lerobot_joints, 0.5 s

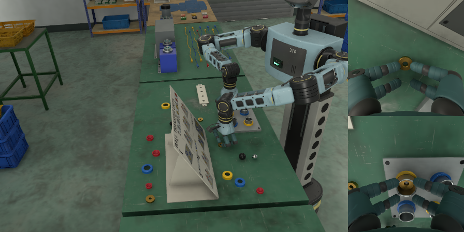R joints 78 44 -91 125 77 -87 -70, 359 -111 38, 0 0 -100, -88 48 0, 23, tips 19 -19 109, 19 20 111, -19 19 109, -19 -19 110. L joints 93 16 -114 77 -82 69 -37, 517 57 -1, 0 0 -100, -10 -99 0, 15, tips 19 15 110, 19 -17 109, -19 -16 110, -19 15 109. Torso joints 686. Base. Camera 1212 897 889, -39 -73 -56, -86 50 -6
{"right_j1.pos": 77.8, "right_j2.pos": 44.4, "right_j3.pos": -90.6, "right_j4.pos": 125.2, "right_j5.pos": 77.3, "right_j6.pos": -87.3, "right_j7.pos": -70.4, "right_grip.pos": 20, "right_thumb_x.pos": 18.5, "right_thumb_y.pos": -18.9, "right_thumb_z.pos": 108.7, "right_index_x.pos": 18.6, "right_index_y.pos": 19.8, "right_index_z.pos": 110.5, "right_middle_x.pos": -18.6, "right_middle_y.pos": 19.3, "right_middle_z.pos": 109.0, "right_ring_x.pos": -18.6, "right_ring_y.pos": -19.1, "right_ring_z.pos": 110.5, "left_j1.pos": 93.1, "left_j2.pos": 15.8, "left_j3.pos": -113.6, "left_j4.pos": 76.6, "left_j5.pos": -81.8, "left_j6.pos": 68.5, "left_j7.pos": -37.1, "left_grip.pos": 14, "left_thumb_x.pos": 18.6, "left_thumb_y.pos": 14.5, "left_thumb_z.pos": 109.7, "left_index_x.pos": 18.6, "left_index_y.pos": -16.9, "left_index_z.pos": 109.5, "left_middle_x.pos": -18.6, "left_middle_y.pos": -16.1, "left_middle_z.pos": 109.6, "left_ring_x.pos": -18.6, "left_ring_y.pos": 15.4, "left_ring_z.pos": 109.0, "t1.pos": 685.8, "forward.pos": 0.0, "left.pos": 0.0, "turn_left.pos": 0.0}

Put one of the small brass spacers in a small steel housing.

{"right_j1.pos": 77.8, "right_j2.pos": 44.4, "right_j3.pos": -90.6, "right_j4.pos": 125.1, "right_j5.pos": 77.3, "right_j6.pos": -87.3, "right_j7.pos": -70.4, "right_grip.pos": 24, "right_thumb_x.pos": 18.5, "right_thumb_y.pos": -21.0, "right_thumb_z.pos": 108.6, "right_index_x.pos": 18.6, "right_index_y.pos": 21.4, "right_index_z.pos": 109.1, "right_middle_x.pos": -18.6, "right_middle_y.pos": 21.4, "right_middle_z.pos": 109.0, "right_ring_x.pos": -18.6, "right_ring_y.pos": -21.0, "right_ring_z.pos": 109.2, "left_j1.pos": 93.0, "left_j2.pos": 15.7, "left_j3.pos": -113.6, "left_j4.pos": 76.3, "left_j5.pos": -81.8, "left_j6.pos": 68.5, "left_j7.pos": -37.3, "left_grip.pos": 15, "left_thumb_x.pos": 18.6, "left_thumb_y.pos": 15.2, "left_thumb_z.pos": 108.7, "left_index_x.pos": 18.6, "left_index_y.pos": -17.0, "left_index_z.pos": 108.9, "left_middle_x.pos": -18.6, "left_middle_y.pos": -6.3, "left_middle_z.pos": 108.7, "left_ring_x.pos": -18.6, "left_ring_y.pos": 6.1, "left_ring_z.pos": 109.0, "t1.pos": 685.7, "forward.pos": 0.0, "left.pos": 0.0, "turn_left.pos": 0.0}
